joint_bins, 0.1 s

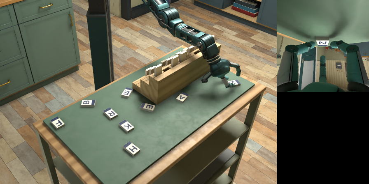R joints 54 60 34 8 -55 -119, 571 -485 899, 68 21 -71, 9 93 35, 50, tips 0 -34 152, 29 17 152, -29 17 152. Torso joints 610. Base. Camera 135 -1668 1776, -1 78 -63, 100 1 0

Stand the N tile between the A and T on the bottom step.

128 128 128 128 128 128 87 128 128 128 128 128 128 128 128 128 128 128 128 128
